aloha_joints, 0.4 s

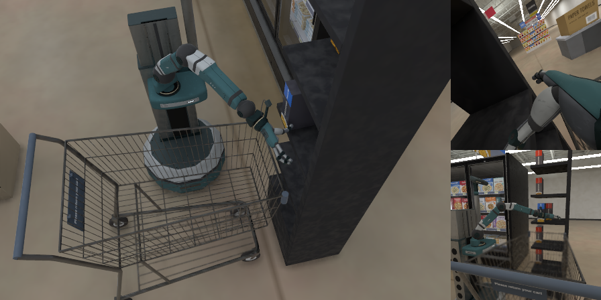R joints -33 37 72 -1 81, 722 465 1055, 30 90 -33, 94 -33 -5, 96, tips 14 -37 106, 21 130 107, 4 131 108. Torso joints 460. Camera 1494 83 2229, -57 8 -82, 20 98 -5
[-0.568, 0.641, 1.248, -0.022, 1.406, 1.00, 0.014, -0.037, 0.106, 0.021, 0.130, 0.107, 0.004, 0.131, 0.108, 0.460]

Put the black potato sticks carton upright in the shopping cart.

[-0.548, 0.434, 1.654, -0.344, 1.472, 1.00, 0.015, -0.037, 0.105, 0.021, 0.130, 0.107, 0.004, 0.131, 0.109, 0.460]
